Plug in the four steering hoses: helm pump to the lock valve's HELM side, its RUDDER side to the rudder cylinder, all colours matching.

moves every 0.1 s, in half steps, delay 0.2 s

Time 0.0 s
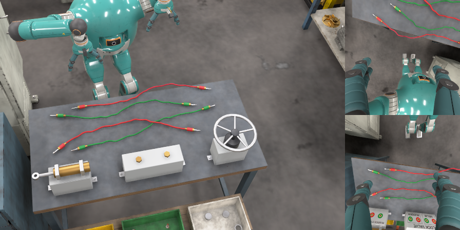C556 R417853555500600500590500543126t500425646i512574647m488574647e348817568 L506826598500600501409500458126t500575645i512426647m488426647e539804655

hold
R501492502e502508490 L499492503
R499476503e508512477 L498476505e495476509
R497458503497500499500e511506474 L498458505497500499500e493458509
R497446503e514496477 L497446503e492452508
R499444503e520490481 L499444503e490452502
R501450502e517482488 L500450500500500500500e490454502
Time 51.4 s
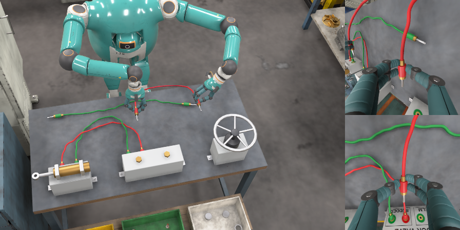C556 R478892521501599490598501522009t500488644i512513646m488515647e405833543 L555892538446581477580558516010t500513644i512487646m488486646e592850626

hold
hold
R498500501500498500500
hold
R500500500500500500500
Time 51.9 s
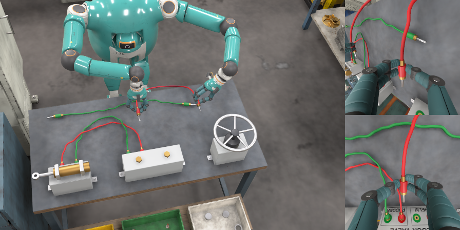C556 R479892521501599490597501525009t500488644i512513646m488515647e406834543 L555892537445580477580559514010t500513644i512487646m488486646e592851625

hold
B504503500
B511510500
B520518500
L507504495 B527524499
B532529499
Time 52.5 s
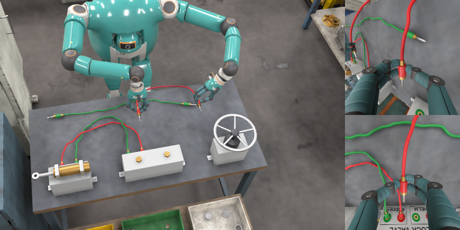C556 R481891520502599489597501525009t500488644i512513646m488515647e408834542 L556892536445581477580558514010t500513644i512487646m488486646e594851623

B535532499
B536533499
B535532499
B532529500
B527524500
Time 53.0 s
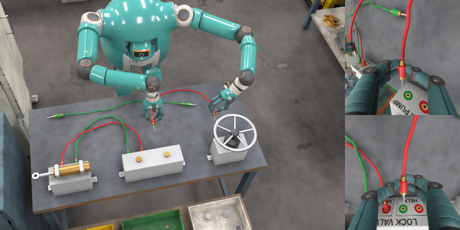C556 R500892506501599490597501525009t500488644i512513646m488515647e427834529 L575892522445580478580559514010t500513644i512487646m488486646e613851610

B520518500
B512511499
hold
hold
B500500500
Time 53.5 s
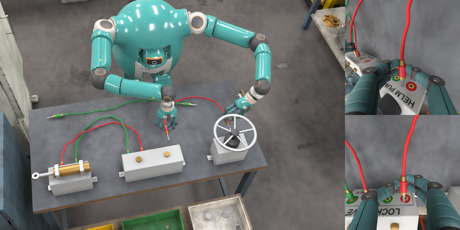C556 R515892496501599490597502525009t500488644i512513646m488515647e441834519 L590893512445580478580559514010t500513644i512487646m488486646e627851599

R500506500 L500506500
R506520493 L505522496
R506534493 L505534496
R502538495 L501536497
R502538495500498500500 L501536497
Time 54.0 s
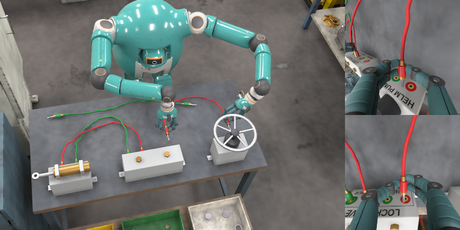C556 R515894496501599490597501525009t500488644i512513646m488515647e442835519 L590894512445580478580559514010t500513644i512487646m488486646e627851599

R504530494 L501530497500498500500
R502518495 L501518497
R499510498 L500510500
R500506500 L500506500
Lt500473485i500524488m500527486
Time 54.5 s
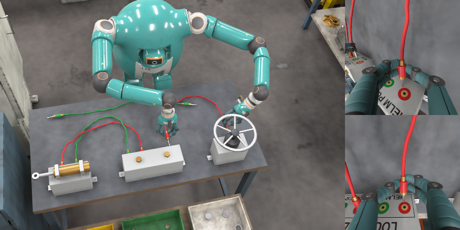C556 R516902494501599490597501525009t500488644i512513646m488515647e443840518 L590902511445580477580559514010t500513644i512487646m488486646e627855599

hold
hold
R504500485499498498500 L508500488497502499500
R508502473 L515500474496502500500
R509504470 L513500470
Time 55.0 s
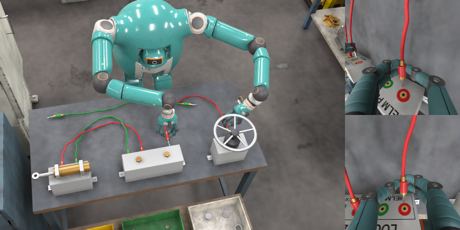C556 R516903494501599490597501526009t500488644i512513646m488515647e443840518 L591903511445580477580559514010t500514644i512487646m488486646e627856599

R506502473500498500500 L509500475
R504498479 L506500478
R504498483 L504500483
R503498488 L503498488
R503500492 L503500492
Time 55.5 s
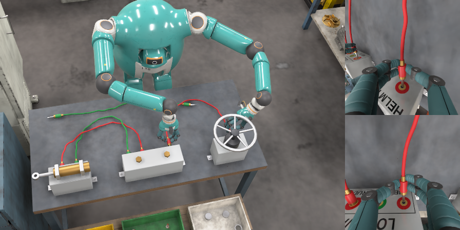C556 R518903487502599490596501527009t500488644i512513646m488515647e446841518 L593903504445580476580559512010t500514644i512488646m488486646e624858593

hold
R499500498
L500500500
hold
hold
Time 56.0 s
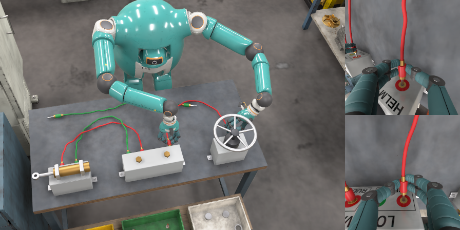C556 R518903485502599489596501527009t500488644i512513646m488515647e448841519 L594903502445580476580559512010t500514644i512488646m488486646e623858591

R502500495 L502500495
R503500488 L503500488
R505500481 L505500481
R505500476 L505500476
R506500469 L505500472
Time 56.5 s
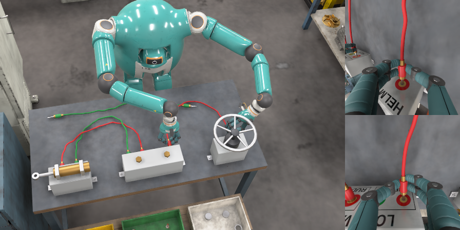C556 R518903484502599490596501527009t500488644i512513646m488515647e449842519 L594903501445580477580559512010t500514644i512488646m488486646e623858590

R507500471 L506500473
R506498467 L508498468
R507500460 L510500463t500471483i500523489m500525488
R508502464 L508502464
hold
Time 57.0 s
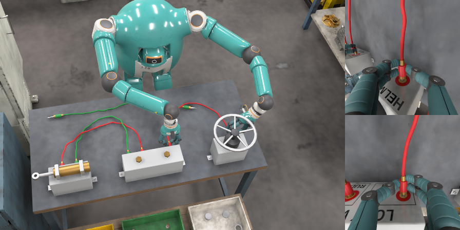C556 R519903480502600490596501527009t500488644i512513646m488515647e453842520 L595903498445580477580559512010t500514644i512487646m488486646e620859585

R502500484 L504500485
R501502491 L501500493
R499502498e488490498 L499500498
R499502503 L499500503
R499502503 L500500504
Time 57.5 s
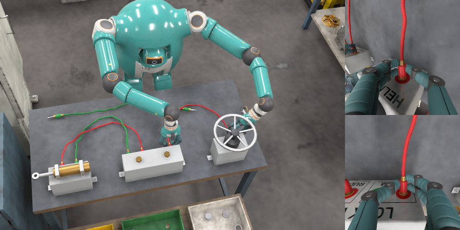C556 R520903479502599490596501527009t500488644i512513646m488515647e453843520 L595903496445580477580559512010t500513644i512487646m488486646e619859583

hold
L499500503
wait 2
Rt500529483m500474488 Lt500479489i500517493m500518492
Rt500516491i500488494m500486493 Lt500494497i500505498m500506498
R499500503t500492500i500509500m500506499 Lt500501500i500499500m500499500
Rt500477501i500522500m500519500 Lt500502500i500498500m500498500
Rt500474501i500524500m500521500 Lt500503500i500497500m500497500
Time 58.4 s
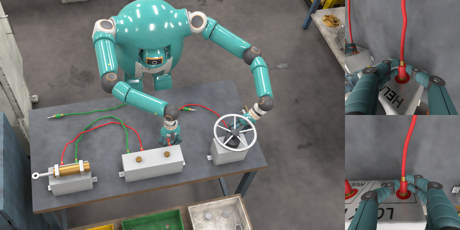C556 R520903479502599489596501527010t500487644i512513646m488516646e452841519 L595903496445580476580559512011t500515644i512487646m488485647e620859585

Rt500481501i500517500 Lt500504500i500495500m500495500
Rt500493500i500506500m500507500 Lt500514501i500486500m500487500
Lt500519501i500481500m500482500
hold
Rm500499500
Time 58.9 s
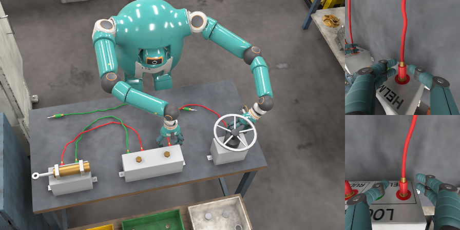C556 R519903480502599490596501527057t500462645i512536646m488536646e452841519 L595903497445580476580559513031t500525645i512477646m488476647e620859585

Li500496500
hold
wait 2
R499496503 L501498502
R498484510 L506490508e508488508
R493468518500502500500 L509480516
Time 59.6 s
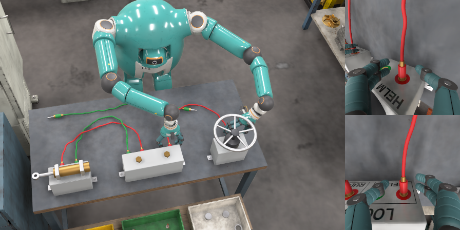C556 R519903480502599490596501527056t500462645i512536646m488536646e452841519 L595903497445580476580559512055t500536645i512464646m488464647e620859585

R477456527500512500500 L507468527501496497500
R462450534499522498500 L497460534503492497500
R445460534499530498500 L476458534507484495500
R432474534500536500500 L455464532508478492500
R416488532502538499500e415482504 L448474531509474492500
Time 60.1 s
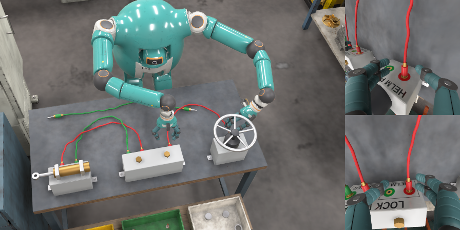C556 R513893486502599488599500516056t500462645i512536646m488536646e444836519 L595896503448581475580557517055t500536645i512464646m488464647e624854591

R405496532501536497500e404484509 L450482530511474491500
R396504532500534500500 L452492529509474492500
R393508530500534500500 L452500531509472492500
R395508530502532499500 L454504530509472492500
R395510530502532499500 L456506530509474492500e499480498
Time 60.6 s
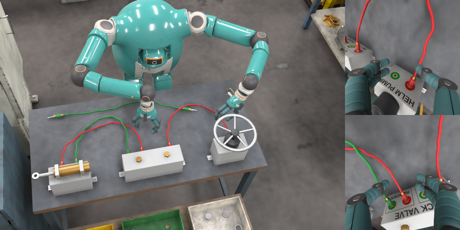C556 R488891495498599488598499482056t500462645i512536646m488536646e420832520 L582891512461588471578547541055t500537645i512464646m488464647e628847599

R394510528500532500500 L456510530511474491500
R396508527500532500500e411488551 L456508530511474491500
R395508530500532500500e414486559 L454508530511472491500
R393510530500532500500e415486567 L452508531510472493500
R393514530502532499500e421490571 L455514532510474493500
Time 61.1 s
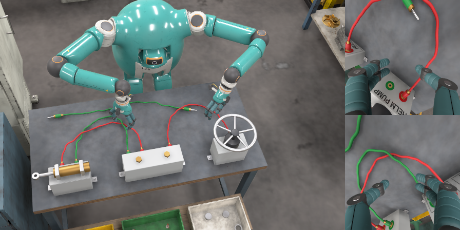C556 R460893503496599488589498454056t500462645i512536646m488536646e394831531 L571893520477593472569536563055t500537645i512464646m488464647e627843598

R394508528499532498500e425484580 L456508530509474492500
R393510530500532500500 L454510530511472491500
R393510530500532500500 L454506530511472491500
R395510530502532499500 L456510530511474491500
R394510528500532500500 L456512530509474492500
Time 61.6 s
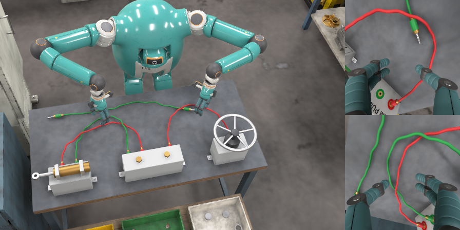C556 R431896511493599489571497429056t500462645i512536646m488536646e373827552 L558896529491597477553524582055t500537645i512464646m488464647e623843589

R394510528500532500500 L454512530509474492500
R395512530499530498500 L456516530509474490500
R395518530499530498500 L460520528509476492500
R399522528500530500500 L463522527509478492500
R413522524500526500500e494490557 L469520520507482495500
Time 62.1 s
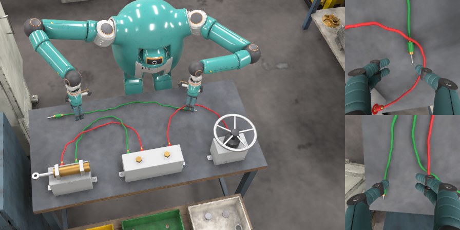C556 R402899519492599491547496412056t500462645i512536646m488536646e362821577 L547900537504599485533513594055t500537645i512464646m488464647e615845575

R428522520498520501500 L476518515505486496500
R449516513498514501500 L485514511504492498500
R467510510500510500500 L492506506502496499500
R483506505 L494506502502496499500
R490504502501502502500 L496504502
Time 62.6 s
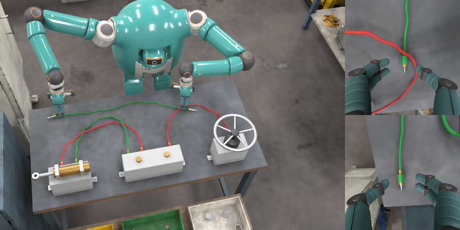C556 R383905525491599492528495404056t500462645i512536646m488536646e360817591 L541904542510599491521507598055t500537645i512464646m488464647e607849567

hold
hold
Rt500501500i500499500 L504500498t500499500i500501500m500501500
R503504501t500509500i500491500m500491500 L518502497500498500500t500491500i500509500m500509500
R503512503t500504500i500497500m500497500 L532508493500496500500t500496500i500503500m500503500
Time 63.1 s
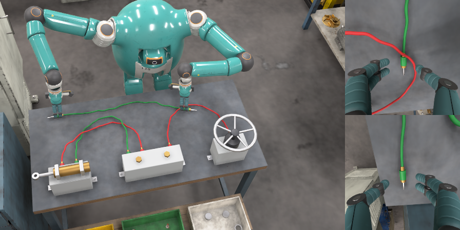C556 R381905525490599493527496404056t500462645i512536646m488536646e360817592 L540905542510599492519506598055t500536645i512464646m488464647e606849566

R502518504t500514497i500489498m500489498 L542520491502494499500t500485497i500511498m500512498
R501522502t500505500i500495500m500495500 L544530490502494499500t500495500i500505500m500506500
R500522500t500504501 L529534492500496500500
R500522500t500506500i500495500m500495500 L510532498t500494499i500505500m500505499
R500520500t500519494i500485496m500485496 L494528502t500482494i500513497m500514496
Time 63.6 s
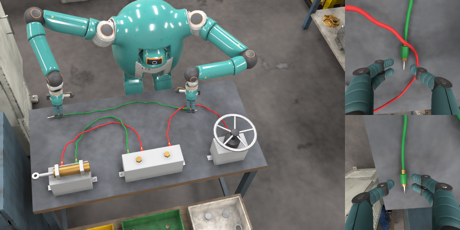C556 R382910526490599493527496404036t500474644i512526646m488527646e360817591 L549909540511599493515505599034t500525644i512474646m488474646e611850571

R500516500t500504499i500497499m500497499 L485522504t500502500i500500501m500499500
R500512500t500493502i500504501m500504501 L473512507t500508502i500496501
R500508500 L465504509t500511504m500493502
R500506500 L466500508
R499504498i500502501 L473500507t500502501
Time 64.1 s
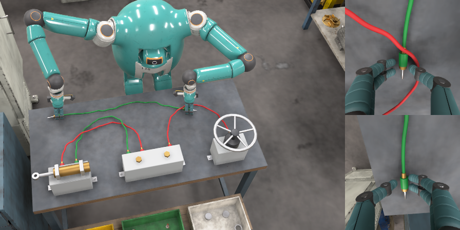C556 R382914526490599493527496404027t500478645i512522645m488522646e360818588 L545915541511599493515505599030t500524644i512477646m488477646e610855571

R500504500 L481500506
R500502500 L488502503t500502500
L494502502
hold
hold
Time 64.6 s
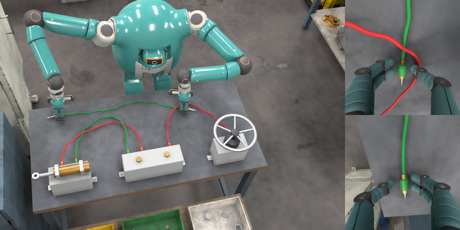C556 R382915526490599493527496404034t500474646i512525647m488525646e360818588 L540915542511599493515505599033t500525645i512475646m488475646e606856566

R500500500 L500500500t500503501
Rt500504500i500495500m500497500 Lt500498501i500504500m500504500
R502500499t500505500m500496500 L500500500500498500500t500496500i500505500m500505500
R504500500500498500500t500505500i500495500 Lt500495500
R504500500t500505500i500495500m500496500 Lt500495500i500505500m500505500
R504502500500498500500t500505500i500495500m500496500 Lt500496500i500505500m500505500
Rt500505500i500495500m500496500 L498502501t500496500i500505500m500505500
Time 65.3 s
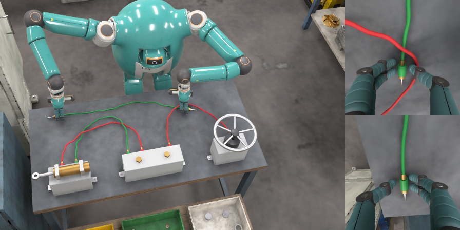C556 R382915526490599493527496404025t500479645i512521647m488522646e360818587 L540915542511599493515505599025t500521645i512479646m488479646e605856566

R500502500t500505500i500495500m500496500 Lt500496500i500505500m500505500
R500506500t500505500i500495500m500496500 L500504500t500496500i500505500m500505500
R500508500t500502500i500494500m500501500 L500508500t500501500i500505500m500499500
R500510500t500506498i500495498m500496499 L500510500500498500500t500499500i500501500m500502500
Rt500518492i500486494m500486495 Lt500487495i500510496m500511496
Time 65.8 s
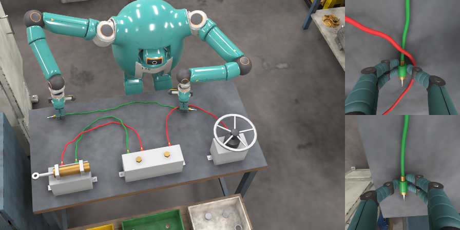C556 R383915526490599493528496404014t500485646i512515647m488517646e360818587 L540915542511599493515505599014t500516645i512485647m488485647e605856566

Rt500528484i500478489m500477490 L500510500t500476488i500519491m500521491
Rt500530481i500475487m500475488 Lt500469482i500525488m500527487
Rt500530482 Li500524488m500526487
R498508501
R498506501 L500506500
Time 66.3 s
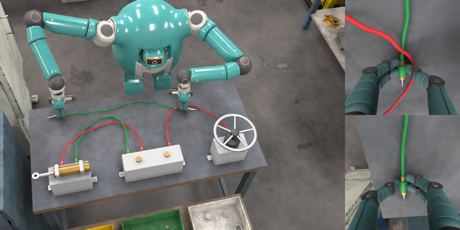C556 R383915525490599492528495404009t500488644i512513646m488516646e360819587 L540915542511599493514505599010t500513644i512487646m488486647e605857566

R498490501 L500494500
R503470501 L500478500e501478497
R519448503502494499500 L501452497500502500500
R541438509504490498500 L504438494502504499500
R570450511504484500500 L512438482507512495500
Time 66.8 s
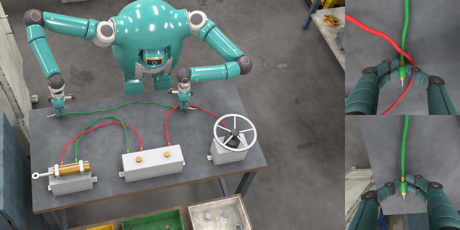C556 R383911526490599493529496404009t500488644i512513646m488516646e361818588 L540912542511599493514505599009t500513644i512488646m488486646e605855566

R595468514506478499500 L518446466509520492500
R607478515508476499500 L522458456511524491500e490450491
R607478515508476499500 L524468455513526490500e485448491
R607478517510476498500 L527472456512528488500e483454490
R607480517510474498500 L528478458512528488500e482460488
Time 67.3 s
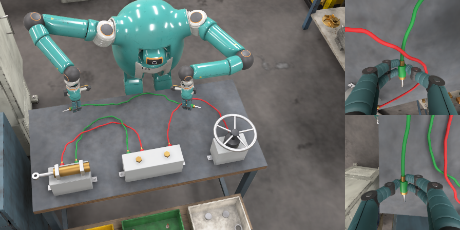C556 R405900529492600496546501411009t500488644i512513646m488516646e361819584 L544898535516599498529497596009t500513644i512488646m488486646e604844564

R608480513508474499500 L528482460512528488500e482470488
R606480504506474499500 L527484462512526488500e483472490
R608484493506470498500e558516392 L530490468513526490500e482470493
R606490478504468498500 L531496471513528490500e487480495
R600492459499466498500 L530498474512528488500e487482495
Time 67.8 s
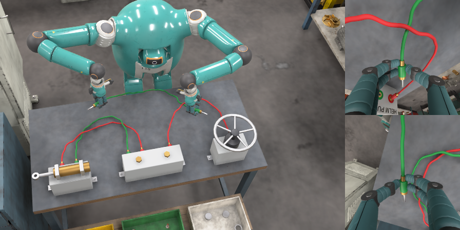C556 R434895532492600501566506425009t500488644i512513646m488516646e368825560 L552893524527596505551481584009t500513644i512488646m488486646e599833561

R595500448497464497500 L529504477512528488500e484480494
R590500442494464496500 L530504478512528488500e487484495
R588500441494464496500 L531504480512528488500e491494495
R590502440495464498500 L531506480513526490500e489492494
R591500439495464498500 L530504478513526490500e487484495
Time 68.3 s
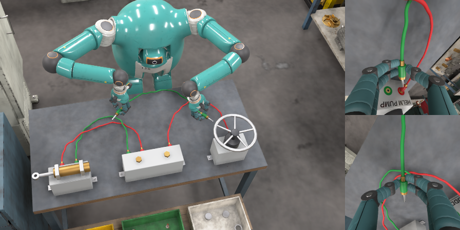C556 R460894520494600498587504451009t500488644i512513646m488516646e388829535 L561893517538592508568466565009t500513644i512488646m488486646e596828560

R589500438494464496500 L530504478512528488500e487488495
R588502441494464496500 L530506478512528488500e491498495
R588500441494464496500 L528506479511526491500
R584504442495464498500 L524516481511526491500
R571510448495464498500 L519522483511524491500
